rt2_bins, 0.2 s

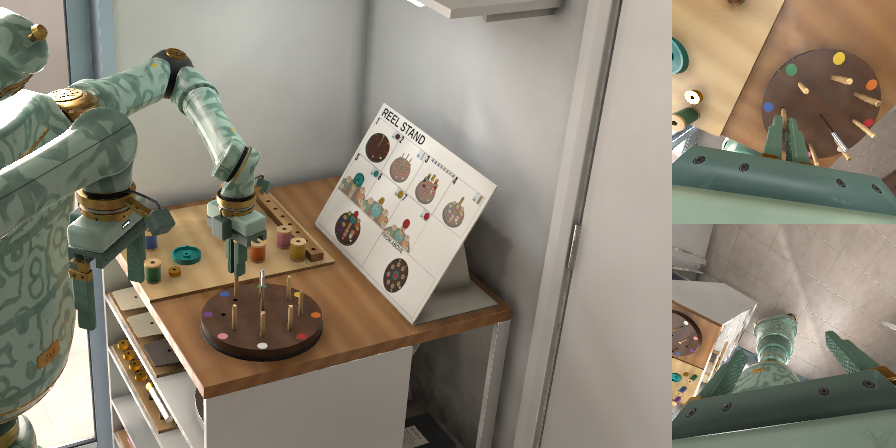R 375 -168 366, 0 0 -100, 0 -100 0, 110. L 303 377 93, 1 0 -100, 91 -42 1, 7. Base. Camera 980 -1145 1086, -27 84 -47, 94 33 5

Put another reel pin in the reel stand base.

0 128 128 128 128 128 128 0 128 126 126 130 128 128 255 128 128 128
